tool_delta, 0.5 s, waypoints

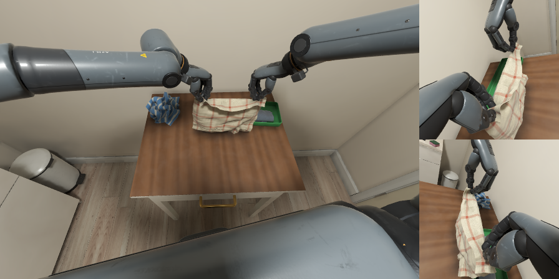R 168 409 449, -3 100 -8, -79 2 61, 0, tips 17 45 121, 24 54 123, 6 56 124, -13 51 121. L -27 410 445, 4 100 -7, -70 -2 -71, 0, tips 18 -43 121, 24 -57 124, 6 -57 123, -13 -53 121. Base. Head -13 56. Camera 1437, 0 83 55, 100 0 0

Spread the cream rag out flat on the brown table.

R529475546t501508497i500494498m500497498r500500500 L527528546500500500500t501492497i499507497m500501500r500500500 B500500500
